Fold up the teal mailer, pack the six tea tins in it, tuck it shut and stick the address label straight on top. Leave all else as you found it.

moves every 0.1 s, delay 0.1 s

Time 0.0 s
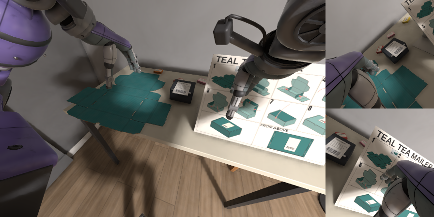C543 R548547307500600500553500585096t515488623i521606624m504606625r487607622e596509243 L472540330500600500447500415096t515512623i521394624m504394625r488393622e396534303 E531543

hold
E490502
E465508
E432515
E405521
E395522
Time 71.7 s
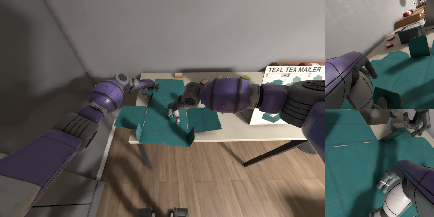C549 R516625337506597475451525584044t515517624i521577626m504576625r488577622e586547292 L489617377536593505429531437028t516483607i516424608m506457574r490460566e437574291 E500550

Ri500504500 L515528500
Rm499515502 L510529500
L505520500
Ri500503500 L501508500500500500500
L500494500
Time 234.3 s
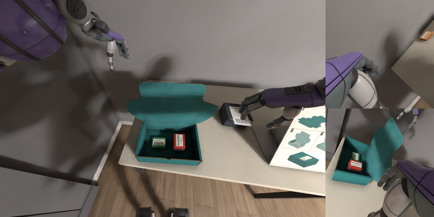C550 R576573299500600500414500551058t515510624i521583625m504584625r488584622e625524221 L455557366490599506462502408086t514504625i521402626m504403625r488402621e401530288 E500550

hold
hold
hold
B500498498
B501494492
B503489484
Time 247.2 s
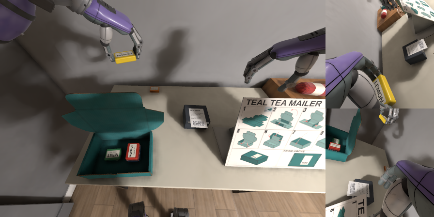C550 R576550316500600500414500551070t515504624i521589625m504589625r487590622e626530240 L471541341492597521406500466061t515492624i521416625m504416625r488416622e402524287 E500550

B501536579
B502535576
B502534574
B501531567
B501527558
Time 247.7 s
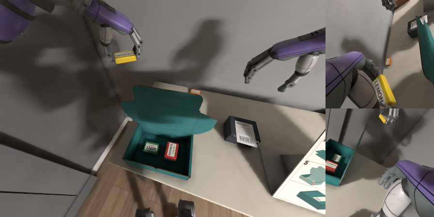C550 R576550316500600500414500551070t515504624i521589625m504589625r487590622e624530244 L471541341492597521406500466061t515492624i521416625m504416625r488416622e398524285 E500550

B501522547
B501515533
B501508518
hold
hold
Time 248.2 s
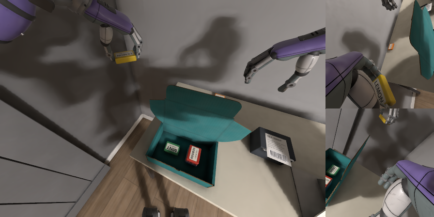C550 R576549316500600500414500551070t515504624i521589625m504589625r487590622e624530243 L471541341493597521406500467061t515492624i521416625m504416625r488416622e399524285 E500550

hold
hold
hold
hold
hold
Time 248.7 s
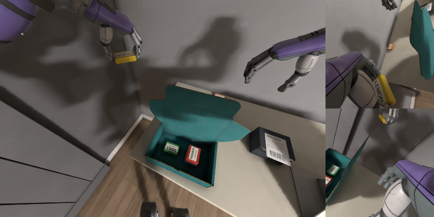C550 R576550316500600500414500551070t515504624i521589625m504589625r487590622e624530244 L471541341492597521406500466061t515492624i521416625m504416625r488416622e398524285 E500550

R505517518499512502500 L510515483500507500500
R510533537499524504500 L519530466500514499500
R512542545499529505500 L523537458500517499500
R513542546499529505500 L523537457500516499500
R513542546499530504500 L523538457500516499500
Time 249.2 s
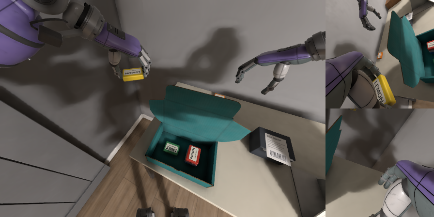C550 R579562330494600499435497576070t515504624i521589625m504589625r487590622e623533246 L478552328497597522401500484061t515492624i521416625m504416625r487416622e396530283 E500550

R513543547499530504500 L523540459500516499500e497517495
R513543547500530504500 L525542463500516500500e502518500
R513543546500531505500 L526544467500516500500e507521504
R513542545500530504500 L528545473500515500500e512524508
R512543546499530504500 L529548476500514500500e517526510
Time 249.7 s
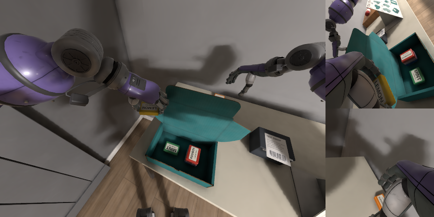C550 R586584353486599501482496598070t515504624i521589625m504589625r487590622e619541256 L491574309504597523401501512061t515492624i521416625m504416625r487416622e396540282 E500550

R512542546499530504500 L530548479500514500500i499511499e521527512
R512542545500530504500 L530547480499513500500
R512542546500530504500e466518537 L531548479499513501500
R511539543500528504500 L529544479500512501500
R507524528500519502500 L518528486500507500500
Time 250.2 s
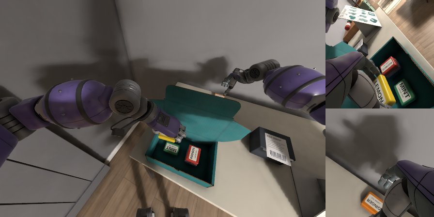C550 R593606377480598508534500594070t515504624i521589625m504589625r487590622e606551273 L507599297508598521407500536061t515492624i521416625m504416625r487416622e407554287 E500550

R503510510 L506510494
hold
hold
R501514501500501500500t500502500i500498500m500498500r500498500 L500516500500501500500
R502526501500502500500t500505500i500497500m500499500r500494500 L500531501
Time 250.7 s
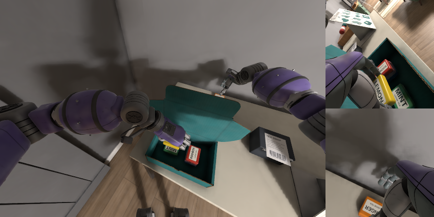C550 R594610381480597510545500589070t515504624i521589625m504589625r487590622e599554280 L510604295509597521408500539061t515492624i521416625m504416625r487416622e411559288 E500550

R501531500500503500500t500502500m500498500r500498500 L500538500
R502525499t500501500r500496500 L500532500
R501523499t500507500i500495500m500497500 L500525499
R501518500t500502500i500497500 L500515500
R499510501t500503500m500499500 L500507500
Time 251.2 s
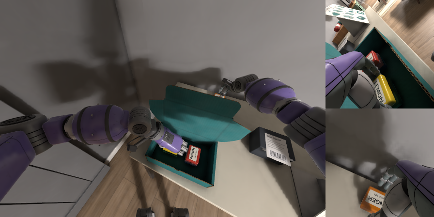C550 R595624381480597511547500588061t515510624i521584625m504587625r488585622e594559281 L510620295509598520408500540061t515492624i521416625m504416625r487416622e412566285 E500550

R500503500t501508500i500494500m500496500 L500503499
Rt500499500i500500501m500498500
Rt500501500i500498500m500498500r500497500 Lt500486499i500508499m500504499
Rt500503500i500495500m500494500r500492500 Lt500495500i500503500m500501500r500501500
Rt500504500i500495500m500489500r500489500 Lt500501500i500499500m500499500r500499500
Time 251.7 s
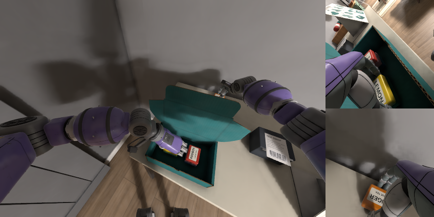C550 R595626381480597511547500588055t515512625i521581626m504583625r488583622e593560282 L510621294509597520408500540061t515492624i521416625m504416625r487416622e412567284 E500550

Rt500504500i500495500r500495500 Lt500501500i500499500m500498500r500498500
Rt500499500i500500499m500495500r500501500 Lt500501500i500498500m500498500r500497500
Rt500505499i500498499m500501499r500499500 Lt500502500i500498500m500497500r500497500
Rt500513498i500495499m500500499 Lt500505500i500494500m500495500r500494500
Rt501520497i500491499m500497499 Lm500495500r500494500
Rt500518497i500490499m500495499r500497499 Lt500503500
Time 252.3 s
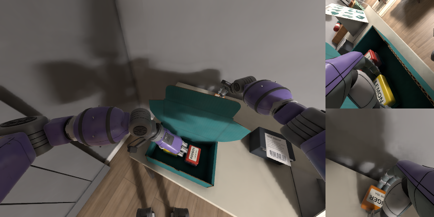C550 R595626381480597511547500588047t516515624i521577625m504577625r487576622e593560282 L510621294509598520408500540069t515496624i521412625m504412625r487412622e412567284 E500550

Ri499489499m501494499
hold
hold
R500483500 L500480500
R497464499 L500460501t500496500i500504500m500503500r500502500
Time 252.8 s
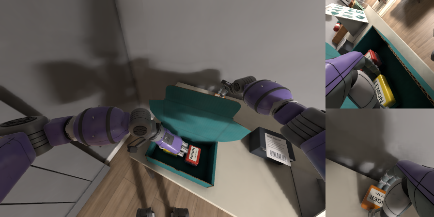C550 R595626381480597511547500588045t516516624i521576625m504576625r487576621e593560282 L510621294509598520408500540075t515499624i521408625m504409625r487408622e412567284 E500550

R490449498500499500500e519479494 L498448502501499499500t500491500i500510500m500508500r500508500e494474510
R481448496500497500500e516478495 L496449502501498498500t500487500i500513500m500512500r500511500e491474508
R476447496500497500500 L490447506501495496500t500488500i500513500m500512500r500511500e485474501
R474445495500497500500 L486444510502493493500t500489500i500512500m500512500r500512500e479474495
R474447495499496500500 L484444511502492492500t500490500i500505500m500510500r500511500
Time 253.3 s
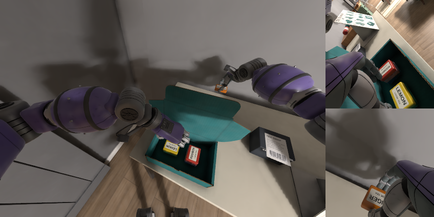C550 R588603380480597511545499589045t516516624i521576625m504576625r487576621e601551279 L508597296511597522407502537052t515487624i521421625m504420625r487418622e408555287 E500550

R475447495499496500500 L484444511502491492500i500504500m500505500r500505500
R474446495500496500500 L484444512502489493500t500498500i500503500m500503500r500504500
R474447495500496500500 L484445515501488492500t500502500i501500500
R474447496499497501500e494478510 L486447519500487492500t500496499i500502500m500503500
R476450496499497501500e494477509 L487449526500484491500t500498500i500501500m500501500
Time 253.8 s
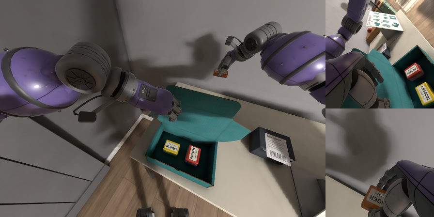C550 R575575378480597510539499592045t516516624i521576625m504576625r487576621e602542281 L500567302520594528403515520035t515479624i521429625m504429625r487428622e397543282 E500550

R486469497e495486507 L491455534499482491500t500495500i500502500m500501500
R494488499 L494459542498479491500t500491498i500506499m500502499
L498467548497478492500t500501500i500500501m500499500e509485510
R501500501 L500473552497476493500i500499500
L501476554497475494500
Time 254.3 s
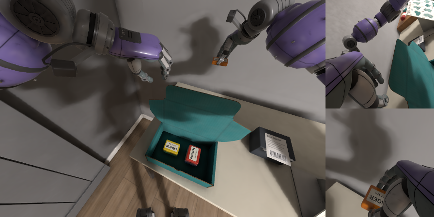C550 R568561376479597508537500593045t516516624i521576625m504576625r487576621e600536284 L496545319524591533405529491025t515472623i521432625m504431625r487429622e396534283 E500550

L501477554497473494500
L501478552497473494500
L501478549497473495500
L500476546497473496500
L499477540498474496500e526478515
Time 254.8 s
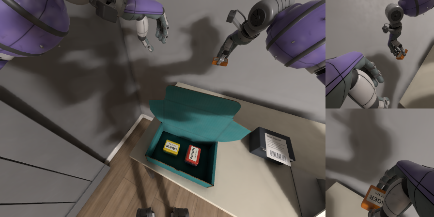C550 R568561377479597508537500593045t516516624i521576625m504576625r487576621e600536284 L496532349517592536426536444032t515477624i521430625m504430625r487429622e407528292 E500550

Rt499517497i500489498m500495499 L500485525499482498500e517484509
L500495509
hold
hold
hold
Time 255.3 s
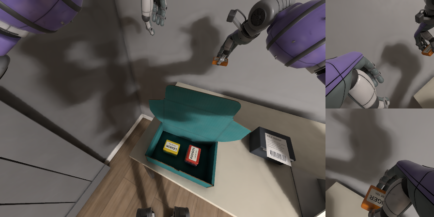C550 R568561376479597508537500593045t515516624i521576625m504576625r487576621e600536284 L496525360511592537443537426032t515477624i521430625m504429625r487429622e415522296 E500550

B494502495
B484507486
B471512474
B461517465
B452522458
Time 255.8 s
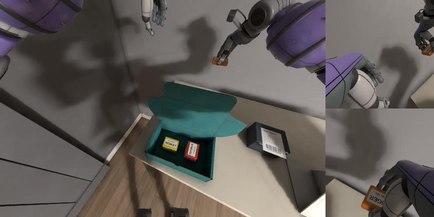C550 R568561376479597508537501593045t515516624i521576625m504576625r487576621e600536283 L496526360511592537443536426032t515477624i521430625m504429625r487429622e414522295 E500550

B445525451
B440528446
B439529444
B441528447
R499501502500500499500 B442527448
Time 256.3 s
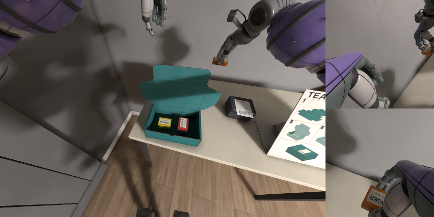C550 R568561377479597508537500593045t515516624i521576625m504576625r487576621e600536279 L496525360511592537443537426032t515477624i521430625m504429625r487429622e415522295 E500550

B447524453
R500500500 B455520459
B465516468
B476511478
B487505488
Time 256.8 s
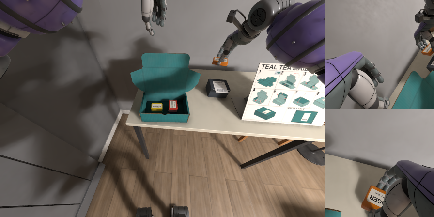C549 R568560377479597509537499593045t515516624i521576625m504576625r487576621e600536285 L496525360511592538443537427032t515477624i521430625m504429625r487429622e415522297 E500550

hold
hold
hold
hold
hold
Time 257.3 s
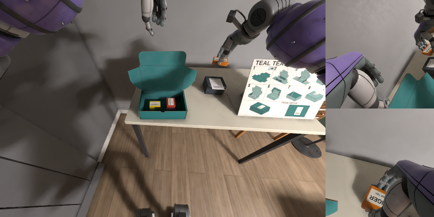C550 R568561376479597508537500593045t515516624i521576625m504576625r487576621e600536283 L496525360511592537443537426032t515477624i521430625m504429625r487429622e414522296 E500550

hold
hold
hold
hold
R480509488500497500500
R459519477500494500500
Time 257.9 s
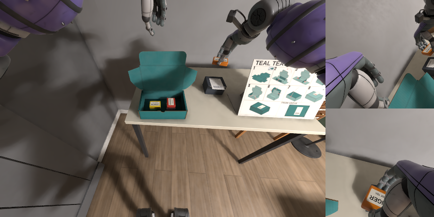C550 R568561376479597508537500593045t515516624i521576625m504576625r487576621e600536284 L496525360511592537443537427032t515477624i521430625m504429625r487429622e414522296 E500550

R448526474500493500500
R446527478500493500500
R446529484499493500500e486513509
R445529490499493500500e480512513
R445529494499493500500e475514515
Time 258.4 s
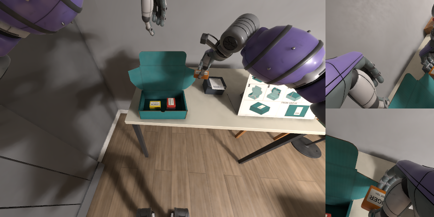C550 R546572367479598507527499596045t515516624i521576625m504576625r487576621e597543285 L496525360511592537443537426032t515477624i521430625m504429625r487429622e414522296 E500550

R445530495500492500500e472516515
R445530495500493501500e470517514
R445530495500493501500e468516513
R444531495500493500500t501517497m499495499r501498500
R444530495500493500500
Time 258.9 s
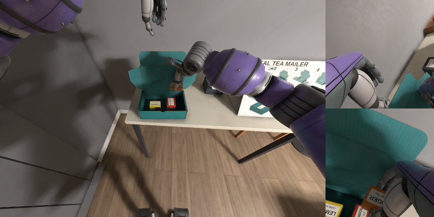C550 R518587364478597503515500599045t515516624i521576625m504576625r487576621e583551292 L496525360511592537443537426032t515477624i521430625m504429625r487429622e414522296 E500550

R445530496500493500500
R448529496501493501500
R468518498e476507504
R488506499
hold
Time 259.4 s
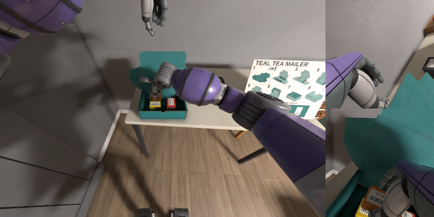C550 R489603362478597500502501600045t515516624i521576625m503576625r488576622e564559297 L496525360511592537443537426032t515477624i521430625m504429625r487429622e415522296 E500550

R501500500
R501504500
R500519500
R500534500500499500500
R500534500
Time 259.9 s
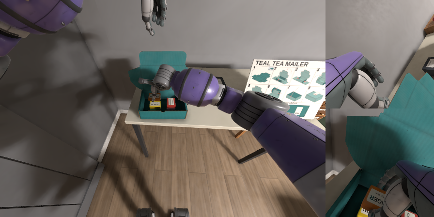C550 R489606362477597501503500600045t515516624i521576625m503576625r488576622e564560296 L496525360511592537443537427032t515477624i521430625m504429625r487429622e415522296 E500550

R500522500t501513498i500492498m501497499r500499500
R500510500t500504500i500497500m500499500
Rt500499500i500501500m500501500r500501500
Rt500499500i500501500
Rt500499500i500502500m500502500r500503500
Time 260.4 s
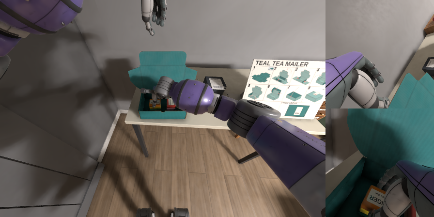C550 R489616362477597501501500600048t515514624i521577625m503577625r488577622e562564294 L496525360511592537443537427032t515477624i521430625m504429625r487429622e414522296 E500550

Rt500498500i500503500m500503500r500503500
Rt500495500i500506500m500506500r500507500
hold
Rt500497500m501504500
hold
hold
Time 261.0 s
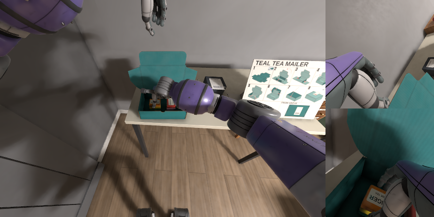C550 R489616362477597500502500600059t515509624i521583625m503584625r488584622e562565294 L496525360511592537443537427032t515477624i521430625m504429625r487429622e414522296 E500550

Rt500501500
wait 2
R500481500 L497513514500492497500
R504464500500501501500t500503500i500497500m500497500r500497500e510483506 L494526527500484495500
R519460500502503505500t500508500i500491500m500492500r500492500e527485500 L493533534500481494500
R536469499504505510500t500512500i500488500m500488500r500488500e544494489 L494532534501480493500
R549477501505506515500t500503500i500496500m500496500r500494500e554502478 L494532533501480493500
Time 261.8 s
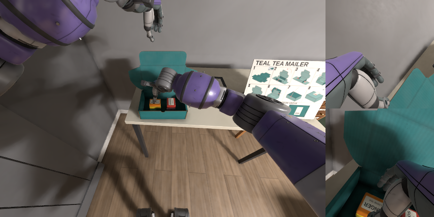C550 R492605362475597502503499600053t515513624i521580625m504581625r488581622e568560295 L494534369510592539459539418032t515477624i521430625m504429625r487429622e417526298 E500550

R554482503506507517500t500505500i500498500m500499500r500495500e555504471 L495530531501482494500
R556484505507508518500t499500500i500498500m500498500e553503467 L496519520501488496500
R556485506507507518500t500504500i500496500m500495500r500497500 L498508507
R556485504506506517500t500501500i500499500m500498500 L499501500
R556485502505506516500t501508499i500497500m500499500
